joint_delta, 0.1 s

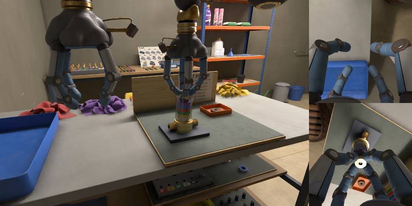R joints 18 97 -105 97 95 -74 111, 645 43 173, 0 0 -100, 84 -54 0, 22, tips 0 -21 177, 21 -1 178, 1 21 178, -21 0 178. L joints -41 80 86 113 -82 -97 -41, 622 357 213, 0 0 -100, -87 -49 0, 70, tips 0 45 179, 45 0 179, 0 -45 178, -44 0 179. Torso joints 401. Camera 202 439 331, 80 -50 -33, -53 -85 -2

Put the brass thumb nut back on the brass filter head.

R500504496501504505729485t500507497i490500495m498490495r511498494 L500500500500500500500501t500499500i499500500m500499500r500500500
